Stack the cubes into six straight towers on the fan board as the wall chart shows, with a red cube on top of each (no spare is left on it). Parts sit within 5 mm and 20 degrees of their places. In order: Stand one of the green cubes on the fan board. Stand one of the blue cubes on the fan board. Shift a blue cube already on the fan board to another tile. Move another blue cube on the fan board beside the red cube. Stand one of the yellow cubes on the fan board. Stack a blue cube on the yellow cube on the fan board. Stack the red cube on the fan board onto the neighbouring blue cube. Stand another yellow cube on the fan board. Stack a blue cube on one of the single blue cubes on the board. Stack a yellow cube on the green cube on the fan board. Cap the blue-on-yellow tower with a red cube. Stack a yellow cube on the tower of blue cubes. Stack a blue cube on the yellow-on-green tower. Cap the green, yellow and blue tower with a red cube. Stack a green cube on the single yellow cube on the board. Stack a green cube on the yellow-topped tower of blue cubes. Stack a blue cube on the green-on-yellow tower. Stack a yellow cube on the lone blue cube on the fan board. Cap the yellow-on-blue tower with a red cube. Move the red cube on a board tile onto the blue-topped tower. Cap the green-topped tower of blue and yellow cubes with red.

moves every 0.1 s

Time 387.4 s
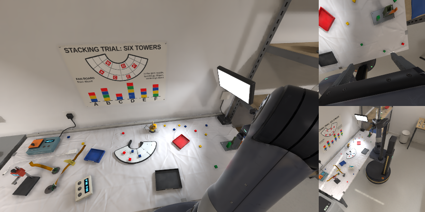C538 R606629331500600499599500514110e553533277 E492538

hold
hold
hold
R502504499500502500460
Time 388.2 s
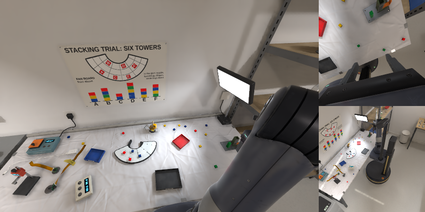C538 R610638329500600499600500498077e557534280 E492538

R515533490500517500460
R515535489500517500460
R515535489501517499464
R515537489501518499500
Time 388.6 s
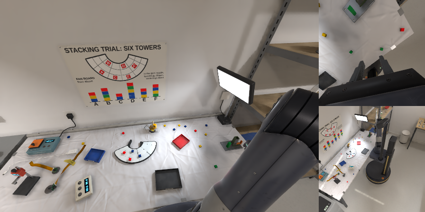C538 R616653324500600500596500472041e566538284 E492538

R514537489500518500500
R515538489500518500500
R515537489500517499500
R514536490500516499500
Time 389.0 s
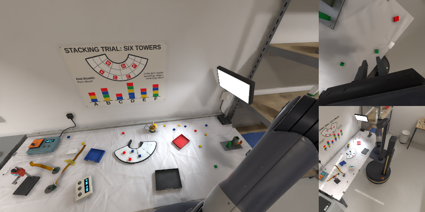C538 R623670319500600500585500447028e578545289 E492538

R512533491500514500500
R509523494500510500500
R505513496500507499500
R502506498
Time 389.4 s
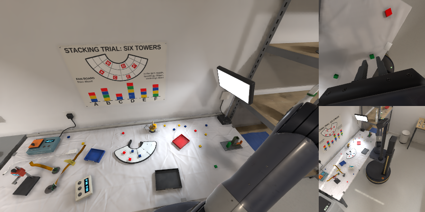C538 R626679317500600500576500435028e586551291 E492538

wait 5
R499499499
hold
R499499500
hold
hold
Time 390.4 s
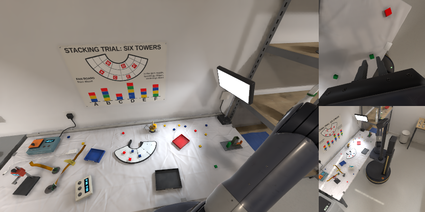C538 R626679317500600500576500436028e586551291 E492538

R500505500
R499511499
R499516499
R500516500
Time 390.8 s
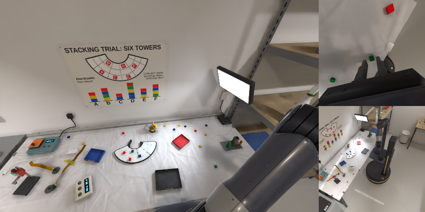C538 R626685317500600500576500436028e588554293 E492538

R500514500
R499509500
R499505499
R500502500
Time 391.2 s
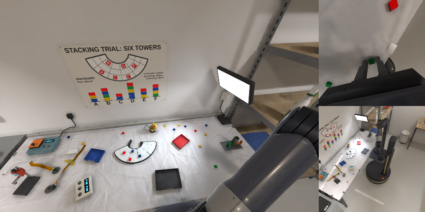C538 R626688317500600500577500436028e591557294 E492538

R500501500
hold
hold
R499499500500500500473
hold
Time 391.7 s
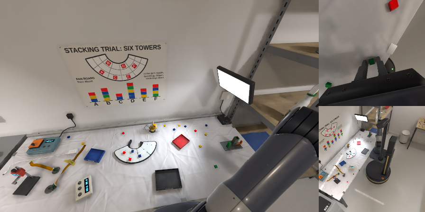C538 R626689317500600500576500436027e591557294 E492538

hold
hold
hold
hold
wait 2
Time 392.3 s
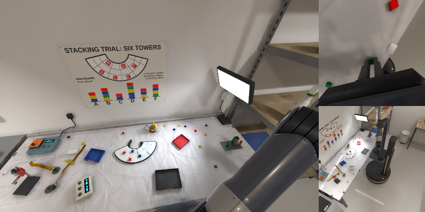C538 R626688317500600500577500436014e591557294 E492538

R499493500
R495487501
R481485506501499500500
R466486512500498500500
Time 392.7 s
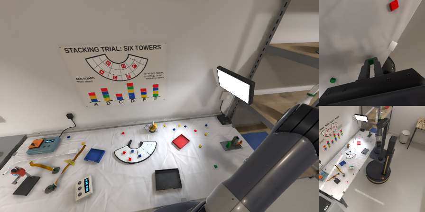C538 R622684318500600500577500436014e587553294 E492538

R456489515500497500500
R450492517500497501500
R449494517500498501500
R449494518500498501500
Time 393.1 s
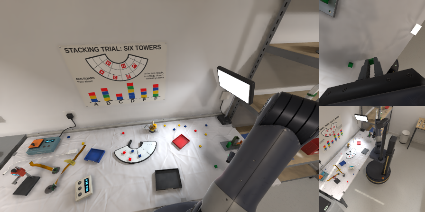C538 R602680325500600500579500439014e574547298 E492538

R450494518501498501500
R448495518501498501500
R449495517500497501500
R448496518500497500500
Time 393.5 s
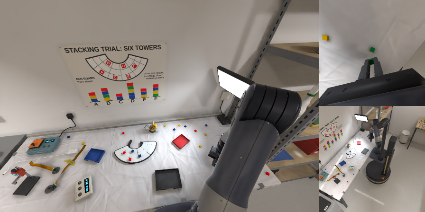C538 R580678333500600500581500442014e561544301 E492538

R448496518500498500500
R449497518500498501500
R449497518500497501500
R448497518501497501500
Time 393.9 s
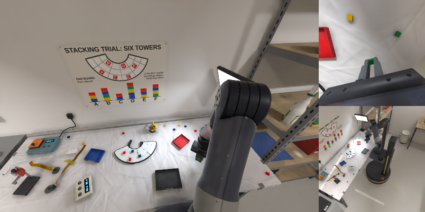C538 R558677341501600500584499445014e548543305 E492538

R449497517501497501500
R449498518
R449499518500498501500
R449499518500497501500
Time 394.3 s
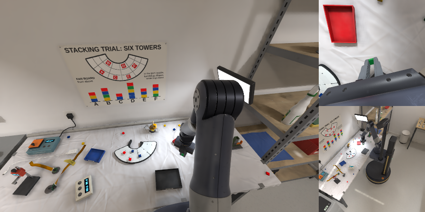C538 R536676349501600500585499448014e536543308 E492538

R449499518500497501500
R449500518500498501500
R449501518500498501500
R450501518500497501500
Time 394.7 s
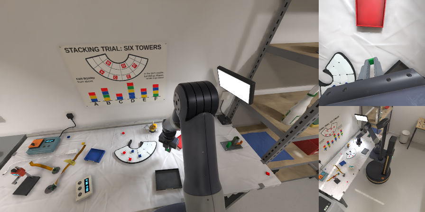C538 R514676356501600500587499451014e524547311 E492538

R449501518500497501500
R449501517500498501500
R453501515500498501500
R458501514500498501500
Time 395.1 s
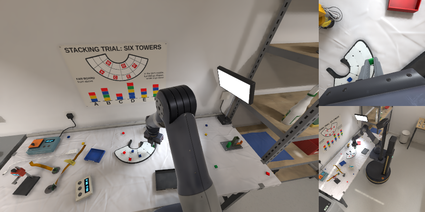C538 R492677364500600500589499455014e513553315 E492538

R470501511501498501500
R481501507
R492500502
hold
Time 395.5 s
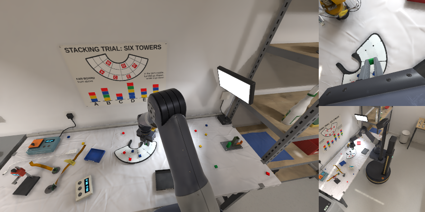C538 R482677368500600500590500456014e508556317 E492538

hold
hold
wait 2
R502499499
hold
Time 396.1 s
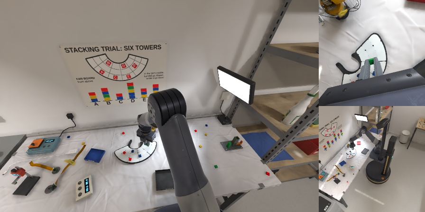C538 R483677367500600500590501456014e508556317 E492538

R502499500
hold
R501499499
R501500499
R501505500
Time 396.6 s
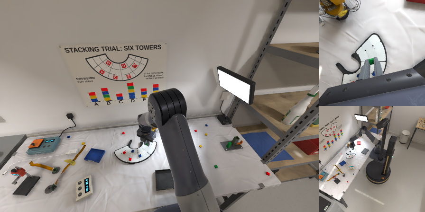C538 R483677367500600500590501456014e508556317 E492538

R502511500
R503515500
R503516500500500500500
R502513500
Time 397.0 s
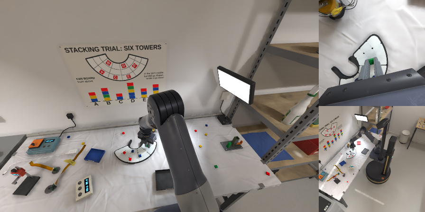C538 R484684368500600500590500456014e507559320 E492538

R501508500
R501504499
R501502499
R500501499
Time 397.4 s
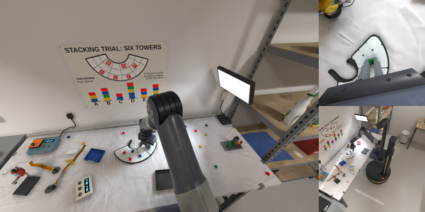C538 R484686368500600500590500456014e506561321 E492538

R500501500500500500514
hold
R501499499
hold
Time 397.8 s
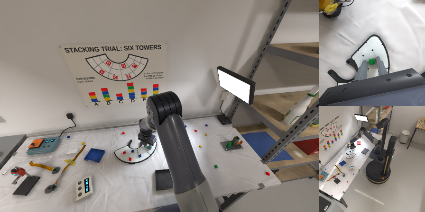C538 R484687368500600500590500456028e506561321 E492538

hold
hold
R501493500
R499486498500499500500
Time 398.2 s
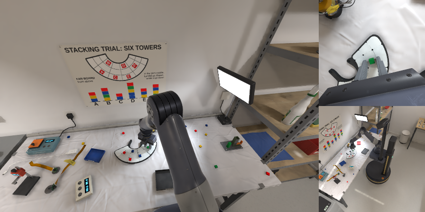C538 R484685368500600500590500456028e506560321 E492538

R492479492500497500500
R484476484500494500500
R474482474500491500500
R465490467500489500500
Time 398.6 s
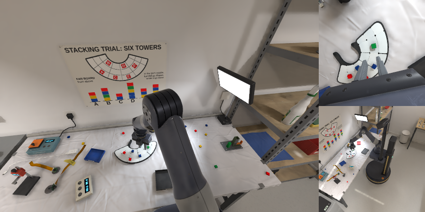C538 R475677359500600500594500466028e504555314 E492538

R461495464500487500500
R462496465500487500500
R462496464500487500500
R463496464499488501500
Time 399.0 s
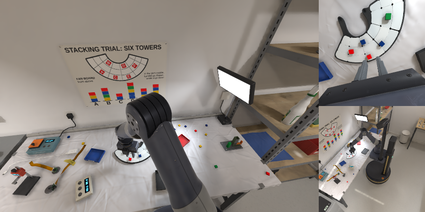C538 R458675344501600501599499485028e496553305 E492538

R462497464499487501500
R462498465500487500500
R462498465500488500500
R463498465500488501500
